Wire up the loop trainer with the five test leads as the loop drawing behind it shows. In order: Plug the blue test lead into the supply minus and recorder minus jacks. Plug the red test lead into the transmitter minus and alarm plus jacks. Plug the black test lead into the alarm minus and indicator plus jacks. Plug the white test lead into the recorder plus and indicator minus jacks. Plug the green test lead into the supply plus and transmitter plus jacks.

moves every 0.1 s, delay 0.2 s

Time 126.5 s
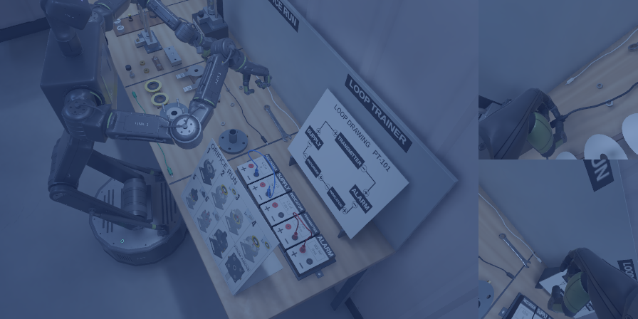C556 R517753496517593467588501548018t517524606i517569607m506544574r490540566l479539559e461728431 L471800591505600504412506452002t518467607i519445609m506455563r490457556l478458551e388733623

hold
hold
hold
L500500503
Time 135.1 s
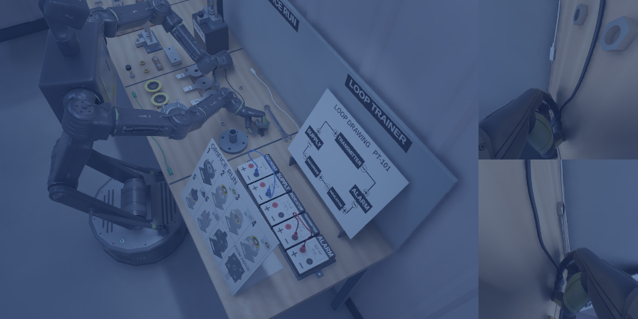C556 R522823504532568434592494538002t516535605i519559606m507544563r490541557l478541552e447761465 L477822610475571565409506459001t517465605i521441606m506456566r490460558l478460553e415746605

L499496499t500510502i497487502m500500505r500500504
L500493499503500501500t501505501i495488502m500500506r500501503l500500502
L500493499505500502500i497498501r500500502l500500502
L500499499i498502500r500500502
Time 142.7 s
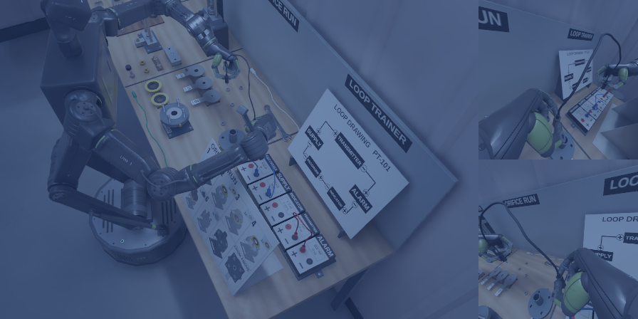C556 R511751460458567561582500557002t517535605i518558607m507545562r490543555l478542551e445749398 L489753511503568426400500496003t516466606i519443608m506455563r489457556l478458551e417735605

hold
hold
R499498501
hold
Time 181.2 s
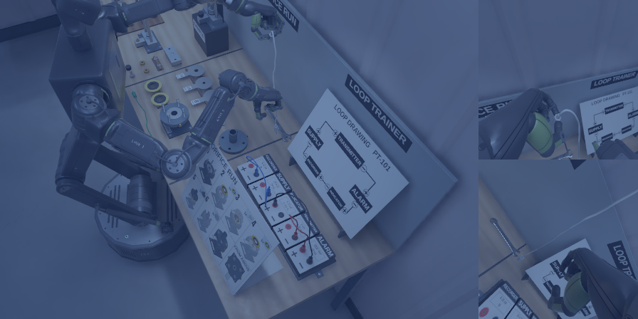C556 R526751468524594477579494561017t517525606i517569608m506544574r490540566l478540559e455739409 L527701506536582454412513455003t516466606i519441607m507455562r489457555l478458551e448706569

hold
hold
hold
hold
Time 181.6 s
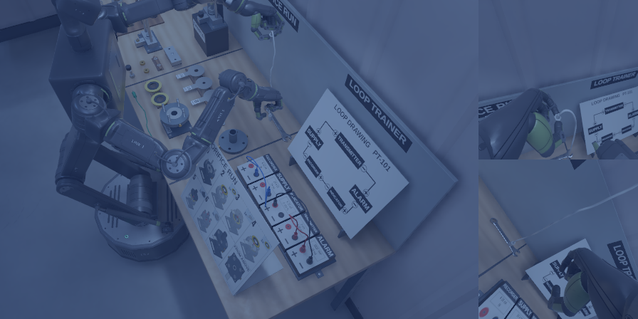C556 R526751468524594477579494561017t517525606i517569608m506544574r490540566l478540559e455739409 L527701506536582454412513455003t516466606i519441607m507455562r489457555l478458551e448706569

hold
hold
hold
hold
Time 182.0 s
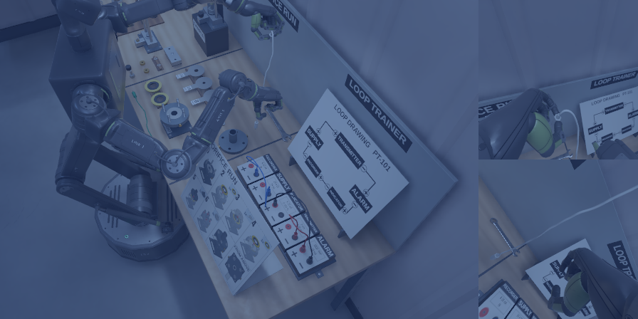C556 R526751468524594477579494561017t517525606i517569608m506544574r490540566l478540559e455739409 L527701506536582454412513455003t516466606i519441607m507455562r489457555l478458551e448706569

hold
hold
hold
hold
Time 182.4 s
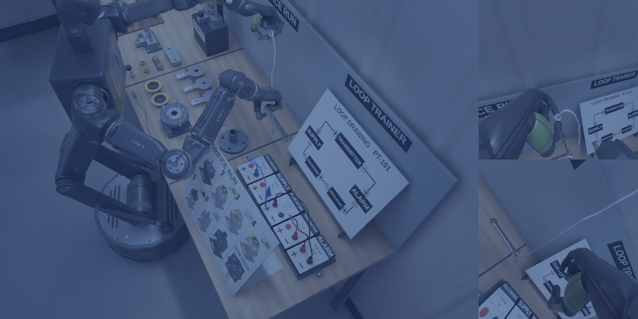C556 R526751468524594477579494561017t517525606i517569608m506544574r490540566l478540559e455739409 L527701506536582454412513455003t516466606i519441607m507455562r489457555l478458551e448706569

hold
hold
hold
hold
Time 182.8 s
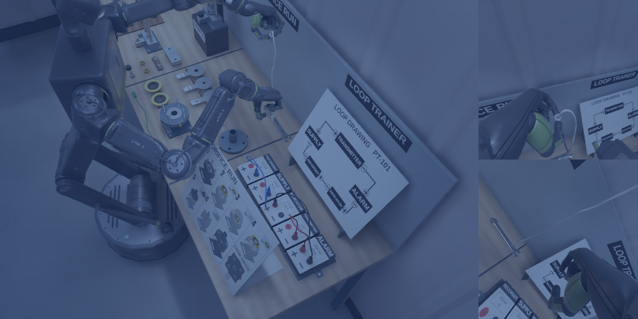C556 R526751468524594477579494561017t517525606i517569608m506544574r490540566l478540559e455739409 L527701506536582454412513455003t516466606i519441607m507455562r489457555l478458551e448706569

hold
hold
hold
hold
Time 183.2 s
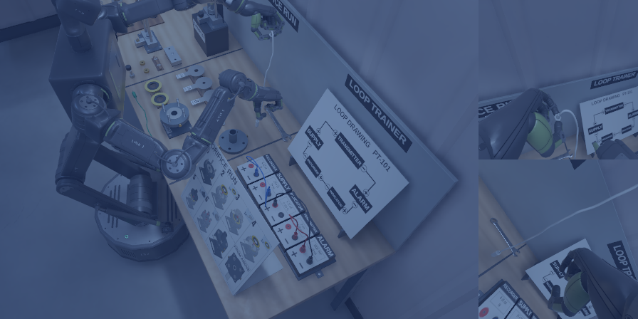C556 R526751468524594477579494561017t517525606i517569608m506544574r490540566l478540559e455739409 L527701506536582454412513455003t516466606i519441607m507455562r489457555l478458551e448706569

hold
hold
hold
hold
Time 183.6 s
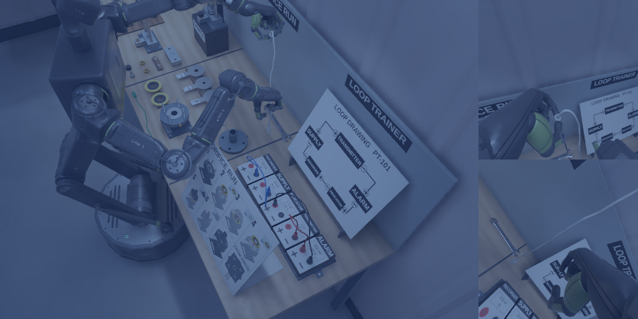C556 R526751468524594477579494561017t517525606i517569608m506544574r490540566l478540559e455739409 L527701506536582454412513455003t516466606i519441607m507455562r489457555l478458551e448706569

hold
hold
hold
hold
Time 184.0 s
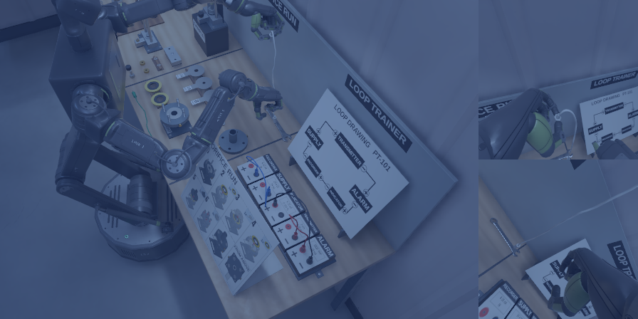C556 R526751468524594477579494561017t517525606i517569608m506544574r490540566l478540559e455739409 L527701506536582454412513455003t516466606i519441607m507455562r489457555l478458551e448706569

hold
hold
hold
hold
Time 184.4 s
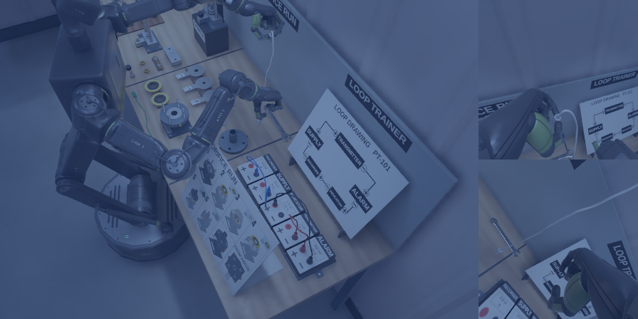C556 R526751468524594477579494561017t517525606i517569608m506544574r490540566l478540559e455739409 L527701506536582454412513455003t516466606i519441607m507455562r489457555l478458551e448706569

hold
hold
hold
hold
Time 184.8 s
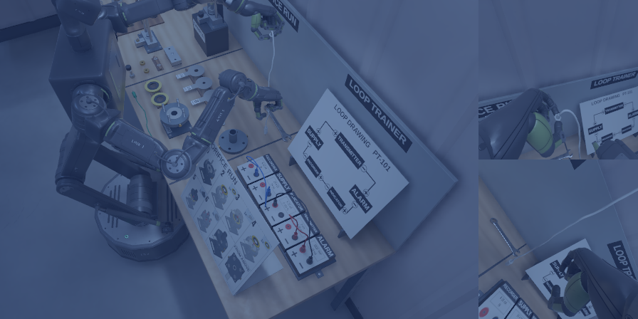C556 R526751468524594477579494561017t517525606i517569608m506544574r490540566l478540559e455739409 L527701506536582454412513455003t516466606i519441607m507455562r489457555l478458551e448706569

hold
L498501503
L497503505
L497508508e499504509
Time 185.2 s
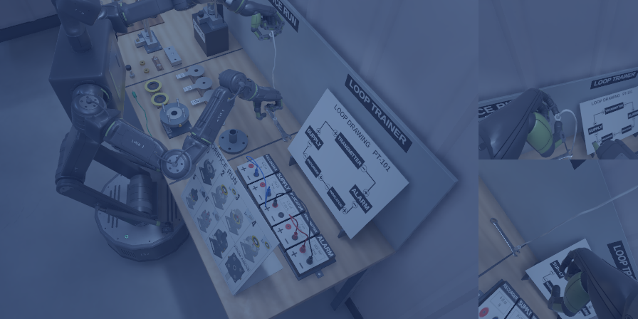C556 R526751468524594477579494561017t517525606i517569608m506544574r490540566l478540559e455739409 L527701506536582454412513455003t516466606i519441607m507455562r489457555l478458551e448706569

L497512511
L497516514
L496519517
L494520519501500501500
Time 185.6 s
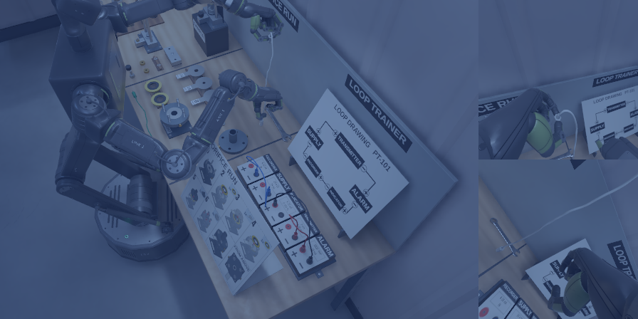C556 R526751468524594477579494561017t517525606i517569608m506544574r490540566l478540559e455739409 L527705508536582454412513455003t516466606i519441607m507455562r489457555l478458551e448708573

L492518520502500502500
L489517522503499503500
L487517524504499503500
L485517526505499503500
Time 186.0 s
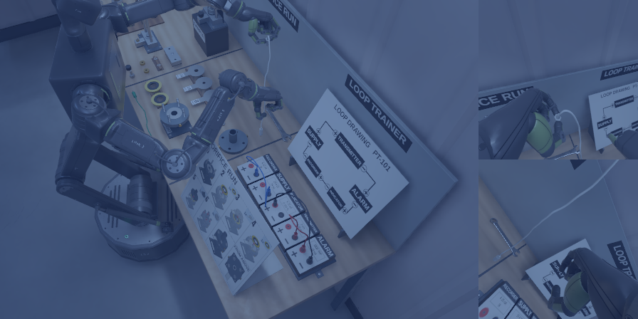C556 R526751468524594477579495561017t517525606i517569608m506544574r490540566l478540559e455739409 L525714516535583456412513455003t516466606i519441607m507455562r489457555l478458551e446714581

L484517528506498504500e491505520
L484516528506498504500e489502521
L483516528506499504500
L480518529506499505500t499495497i501507496
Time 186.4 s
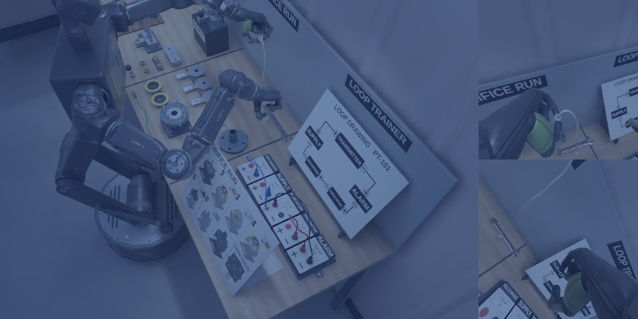C556 R526751468524594477579494561017t517525606i517569608m506544574r490540566l478540559e455739409 L519722527531587463412512453003t516466606i519441607m507455562r489457555l478458551e443717590

L477519530507498505500
L474521532508498506500
L473522534508498506500t500494497i501508496
L472523534508498506500t501493496i502509495
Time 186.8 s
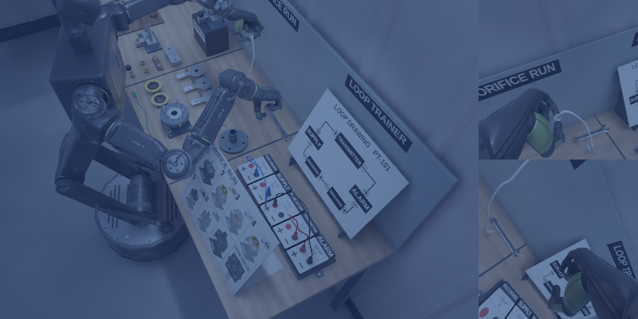C556 R526751468524594477579494561017t517525606i517569608m506544574r490540566l478540559e456740409 L510730540526592472413510452003t515466606i519441607m507455562r489457555l478458551e437720600

L471523534508498506500t501491495i502511494
L471523534509498506500t502489494i502512493e477504523
L472523534509498506500t502487492i502514491e476503521
L472523534508498506500t503488493i503513492e474505521
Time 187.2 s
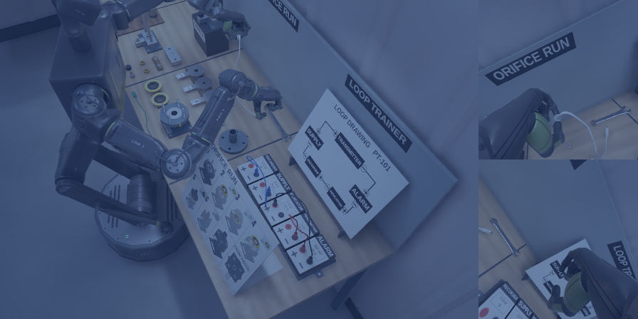C556 R526751468524594477579495561017t517525606i517569608m506544574r490540566l478540559e456740409 L498741555519597484414508450002t515465606i519441607m507455562r489457555l478458551e428723610

L471524533508498506500t502490494i502512493
L471523533508498506500t502495498i500506496
R499499500 L472524533509498507500t501496498
R499499504499500499500 L473526531510497507500
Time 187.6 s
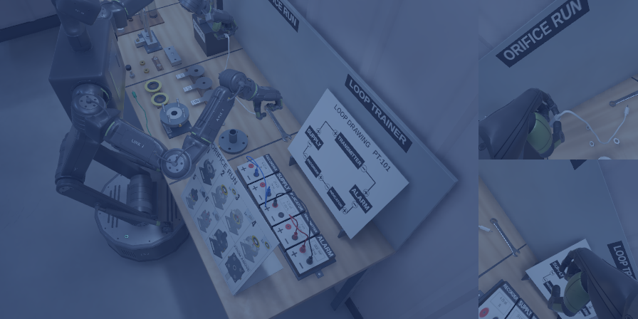C556 R526751468524594477579495561017t517525606i517569608m506544574r490540566l478540559e455739409 L485752570511599496414507449002t515465605i518442607m507455562r489457555l478458551e416725620

R498500510498500498500 L474528529511497507500
R498502521496500497500 L475532526512497508500
R498504530494501496500 L476536523513497509500
R497505541492501494500 L478540521514496510500
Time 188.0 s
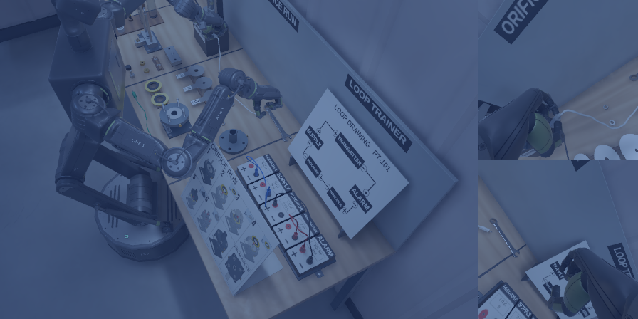C556 R526752471526594476579494561017t517525606i517569608m506544574r490540566l478540559e456739411 L473764584500599511416506446002t516465605i519442607m507455562r489457555l478458551e405728625

R496506547491500493500 L478541520515496511500e502510498
R496506550490500493500 L478542519515496511500
R497507550490501493500 L478541519515496510500
R496508549491501493500 L478539519513497509500
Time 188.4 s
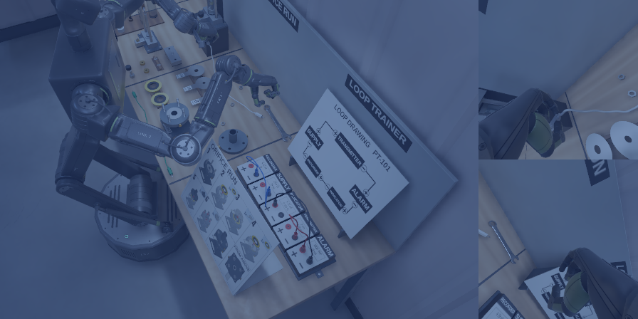C556 R526754487533588465579495561017t517525606i517569608m506544574r490540566l478540559e461739424 L463781595484594530418505443002t516465605i519442607m507455562r489457555l478458551e403733626

R496509547491501493500 L479534520511498507500
R496515540492500494500 L480528520508498505500
R495523532494500495500 L482524519505499503500
R495532522496500496500e496511523 L486520514
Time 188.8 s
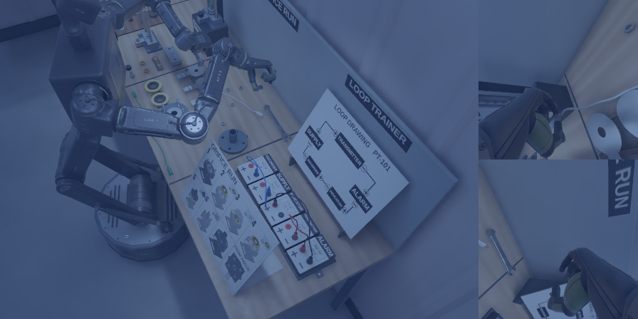C556 R525757508541578453579495561017t517525606i517569608m506544574r490540566l478540559e464738445 L453797605470583546420505440002t516465605i519442607m507455562r489457555l478458551e402739625

R495538516497500497500e495514516 L491516509e493500502
R495542511498500498500 L495514503
R495543509499500499500 L499511498
R495544509499500499500 L501508496
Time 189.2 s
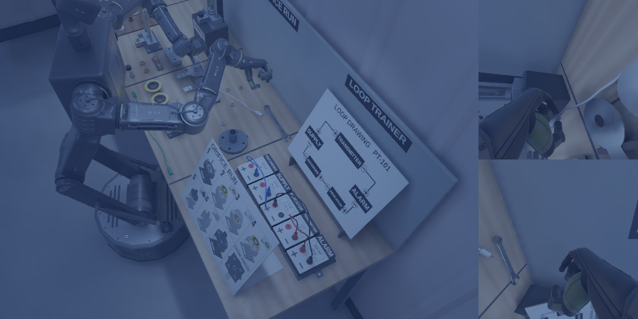C556 R523770520545572447579495561017t517525606i517569608m506544574r490540566l478540559e462743456 L447807612467580550420505440002t516465605i519442607m507455562r489457555l478458551e398741627

R495542509499500498500e494510514 L501504497
R495537508499500498500e495506513
R496529506499500499500e494507512
R496521504e494509510
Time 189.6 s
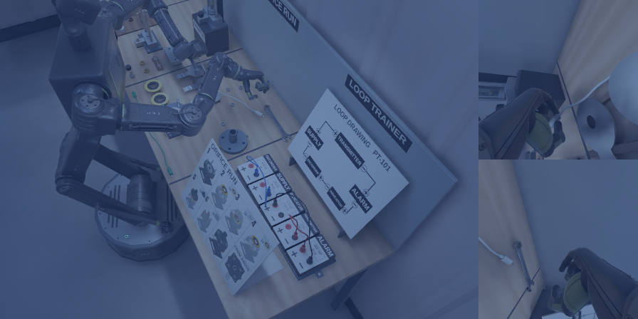C556 R521790524546570445579495561017t517525606i517569608m506544574r490540566l478540559e459750461 L447811611468580550420505440002t516465605i519442607m507455562r489457555l478458551e399742626

R498511502
R498505499500500500500
hold
R499499499
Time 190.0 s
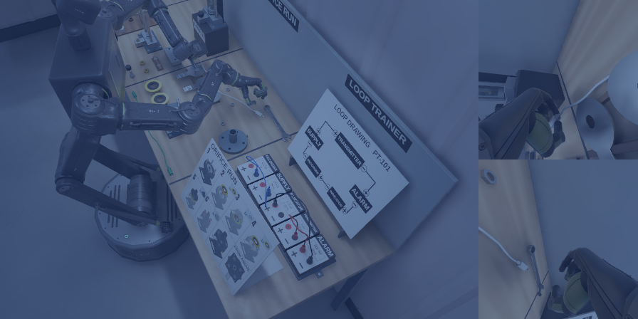C556 R520799526547569444579495561017t517525606i517569608m506544574r490540566l478540559e457753465 L447811611468580550420505440002t516465605i519442607m507455562r489457555l478458551e399742626

hold
hold
R499498499 L499499499
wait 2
L500499498
R500498498 L500499497
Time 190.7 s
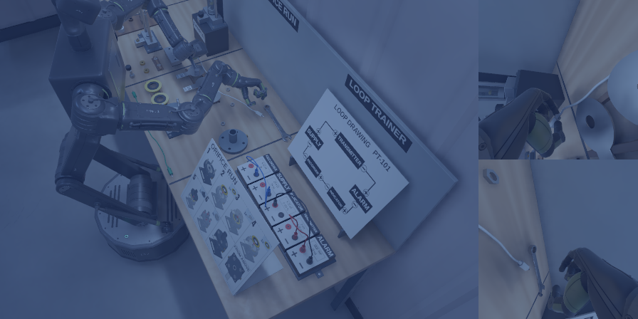C556 R520800526547569444579495561017t517525606i517569608m506544574r490540566l478540559e457753465 L447811611468580550420505440002t516465605i519442607m507455562r489457555l478458551e399742626

hold
R499498499
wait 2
L497497501
L495496503499500499500
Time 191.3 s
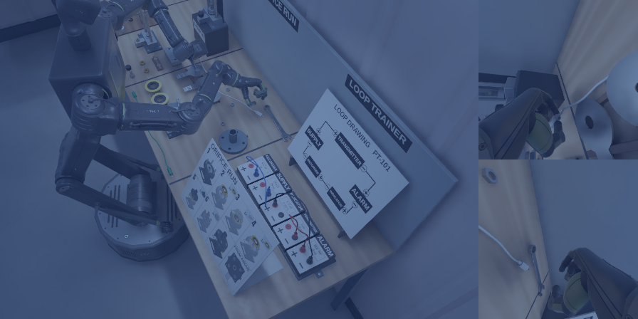C556 R520800526547569444579495561017t517525606i517569608m506544574r490540566l478540559e457753465 L447811611468580550420505440002t516465605i519442607m507455562r489457555l478458551e399743626

L492493507t501496498
L489491511498500498500
L489491513498501498500
L490493511498501498500
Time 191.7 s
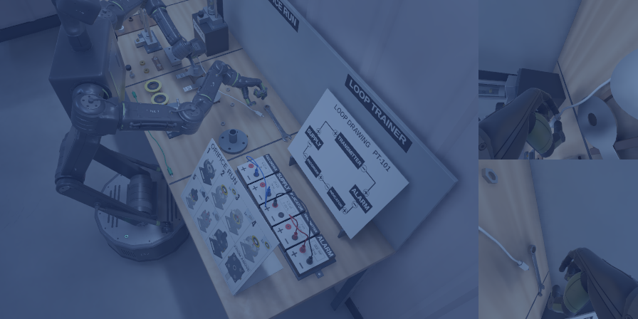C556 R520800526547569444579495561017t517525606i517569608m506544574r490540566l478540559e457753465 L446810612468581549420505440002t516465605i519442607m507455562r489457555l478458551e396741627

L495498505
L499502500
L502504497
L502503496
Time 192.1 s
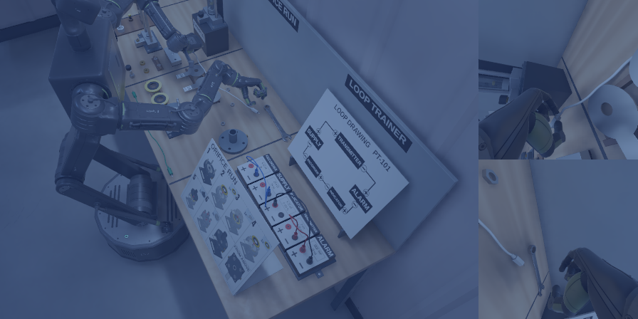C556 R520799527547569444579495561017t517525606i517569608m506544574r490540566l478540559e457753465 L442808617471583547420506440002t516465605i519442606m507455562r489457555l478458551e389737630

hold
hold
hold
R498503501500498500500
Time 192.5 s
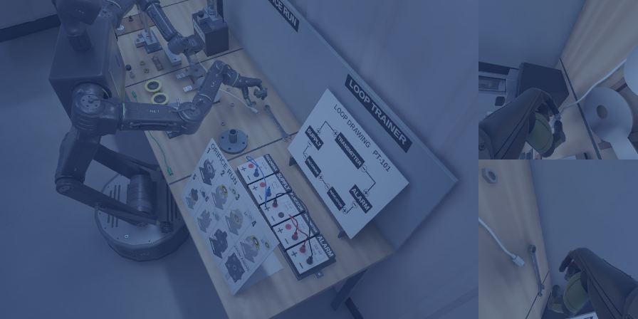C556 R520800526547569444579495561017t517525606i517569608m506544574r490540566l478540559e457753465 L443810616471583547420506440002t516465605i519442606m507455562r489457555l478458551e390738629

R497508504500495500500
R495517509500491499500
R494525513500488499500
R493531514500488500500
R493533513501489500500
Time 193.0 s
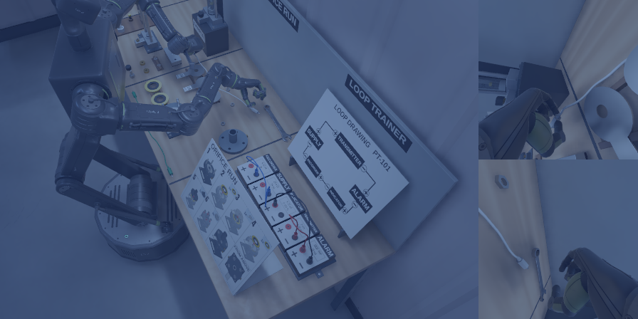C556 R519804529551568448575495566017t517525606i517569608m506544574r490540566l478540559e456755465 L443810616471583547420506440002t516465605i519442606m507455562r489457555l478458551e390738629

R495530509501492500500
R497525504
R498518500
R498512499e491510505
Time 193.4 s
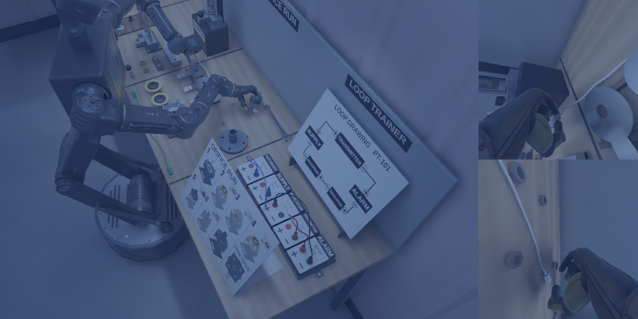C556 R517818535558569457563495577017t517525606i517569608m506544574r490540566l478540559e452762466 L443810616471583547420506440002t516465605i519442606m507455562r489457555l478458551e390738629

R499507499
R499504498
R499504498500500500500t503499501
hold
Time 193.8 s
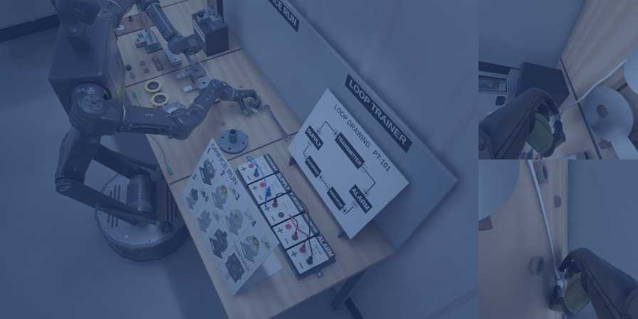C556 R517823536559568457563495578016t515525606i517569608m506544574r490540566l478540559e449765468 L443810616471583547420506440002t516465605i519442606m507455562r489457555l478458551e390738629

Rt504499501
Rt504499502
Rt504504501i501495500
R499505498t503504501
R499506498
Ri501495500
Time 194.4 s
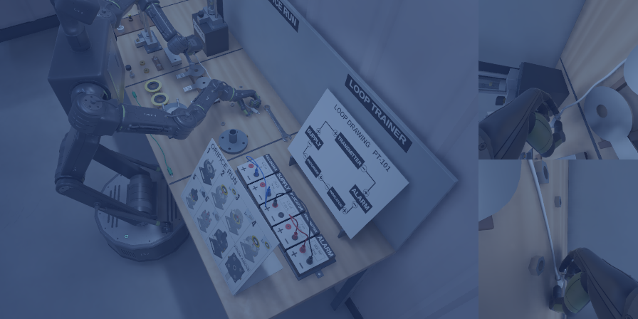C556 R517823536559568457563494578015t515526606i517568608m506544574r490540566l478540559e449765469 L443810616471583547420506440002t516465605i519442606m507455562r489457555l478458551e390738629

hold
Rt503503500i501495500
Rt502498501i501495500
Ri501495500
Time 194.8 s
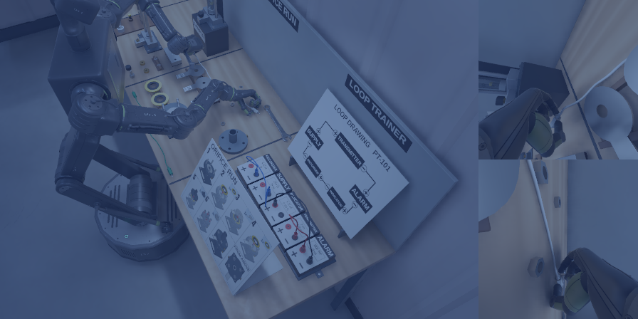C556 R517823536560568457563494578012t515528606i517566608m507544574r490540566l478540559e449765469 L443810616471583547420506440002t516465605i519442606m507455562r489457555l478458551e390738629

Ri501494500
Rt503502499i501496498
Rt503510497i502490495m500500497r500500497l501500498
Rt503517493i503484491
Rt504517493i503484492m500500497r500500497l501500497
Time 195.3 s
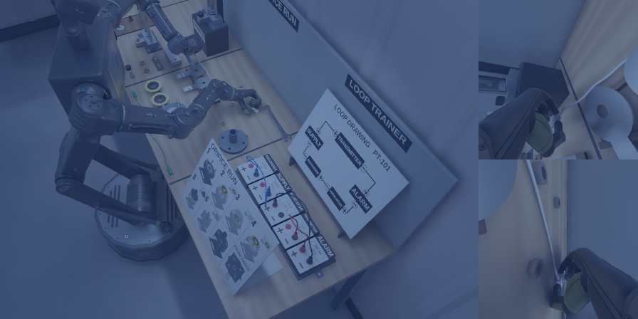C556 R517823536560568458563493578011t515528606i517564608m507544574r490540566l478540559e449765469 L443810616471583547420506440002t516465605i519442606m507455562r489457555l478458551e390738629

Rm500500497r500500497
Rt504515494m500500497l500500498
Rt503515493i502485493m500500497r500500497l500500498
Ri501485493m500500497r500500497l500500498
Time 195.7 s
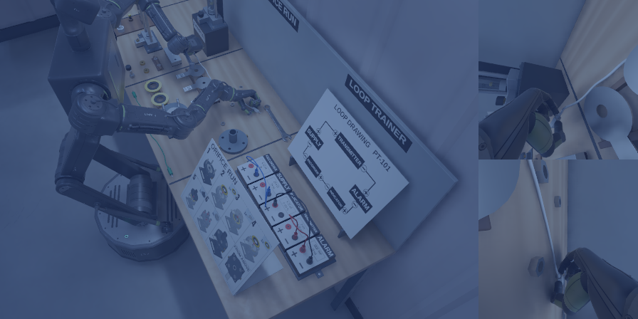C556 R517823536559568457563494578003t516534605i520560605m507544570r490540563l479540556e449765469 L443810616471583547420506440002t516465605i519442606m507455562r489457555l478458551e390738629

hold
Rt504515492m500500497r500501497l500501498
Ri502484492m500500497l500501498
R498505497
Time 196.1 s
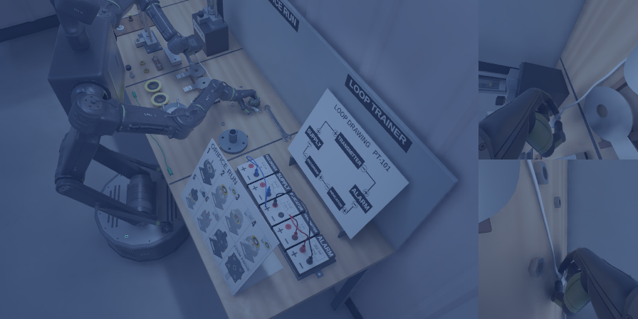C556 R517823536560568458563494578002t516535605i519559606m507544567r491540559l479540554e449765469 L443810616471583547420506440002t516465605i519442606m507455562r489457555l478458551e390738629

R498501498500500500500t503516491m500501498r499501499l500501498 L500497499
R499497498 L500495499
R499494498 L499494499
R499491498i502484490r500501499 L499493498
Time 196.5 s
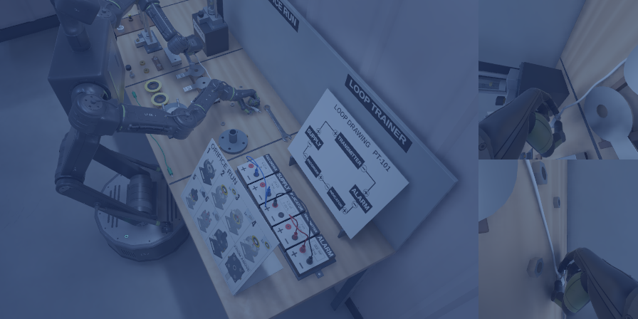C556 R517823536560568458563493578002t516535606i519559607m507544564r490541557l478541552e449765469 L443810616471583547420506440002t516465605i519442606m507455562r489457555l478458551e390738629

R499489499t503512493i502487493 L500492498
R500485500t502508495i500491495m500501499r500501499l500501499 L501489497
R501478501t502506496i500493496r500501499l500501500 L503485495
R503469501 L507478493498501500500
